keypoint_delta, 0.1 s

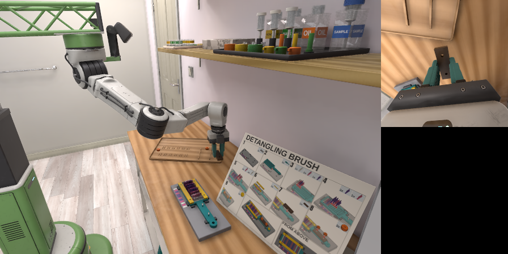R 115 535 931, 1 100 0, 99 -1 16, 27. Base. Camera 620, -1 38 92, 100 4 0

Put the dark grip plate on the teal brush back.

R481500447526501503473501495 B500500500
